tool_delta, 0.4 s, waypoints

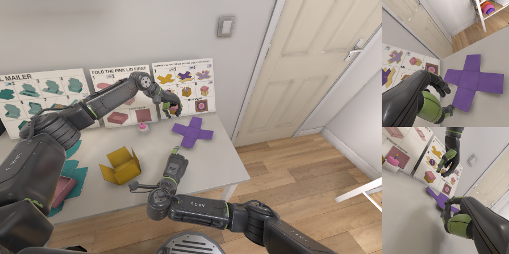R -57 551 312, 13 84 52, 22 -54 81, 0, tips 33 78 94, 29 110 121, 6 40 64, -10 37 59, -22 37 54. L -86 456 517, -1 100 0, -87 -1 -50, 23, tips 15 -28 124, 23 -66 125, 6 -66 125, -10 -40 66, -21 -40 59. Base. Head 6 46. Camera 1371, 0 72 69, 100 0 0

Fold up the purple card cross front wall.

R501497496500500500500t500501501i500500500m500500500r500500500l500500500 L503504497501500500500t500500500m501500500r500500500l500500500 B511497486
